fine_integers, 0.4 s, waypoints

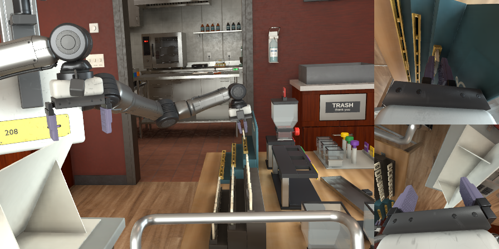R 552 46 357, 0 0 -100, 0 -100 0, 94. L -32 864 146, 9 12 -99, 56 81 15, 13. Base. Camera 1329 -110 508, -87 45 -19, 46 89 -5
55202,4551,35747,-31414,-1,1,9400,-3233,86403,14634,9240,29412,2227,1291,0,0,0

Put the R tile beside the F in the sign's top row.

55198,4542,35748,-31415,-1,2,9400,-3002,86534,16539,9151,29099,3345,1610,-2,1,2
